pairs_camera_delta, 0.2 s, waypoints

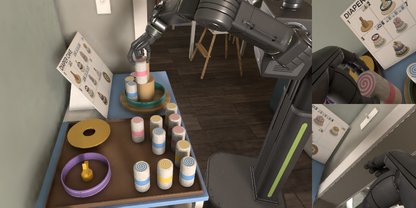R 128 -481 1127, -24 75 61, -94 -33 3, 81, tips 13 -10 103, 18 89 104, 3 89 105, -11 90 102, -24 88 86. L -62 -170 899, 1 81 58, 97 -15 19, 42, tips 13 -12 104, 20 -66 106, 6 -67 105, -8 -35 47, -18 -35 43. Base. Camera 1447, 0 -81 -59

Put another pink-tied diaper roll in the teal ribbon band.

R: position x=+0 y=+0 z=+0 rotation rx=+0.0 ry=+0.0 rz=+0.0 | L: position x=-8 y=+0 z=+46 rotation rx=+0.4 ry=-2.5 rz=-1.2 grip=-15 thumb thumb_x=+1 thumb_y=-11 thumb_z=-2 index index_x=-1 index_y=+5 index_z=-1 middle middle_x=+0 middle_y=+7 middle_z=-2 ring ring_x=+0 ring_y=+0 ring_z=+0 little little_x=+0 little_y=+1 little_z=+1 | base forward=+0 left=+0 turn_left=+0.0
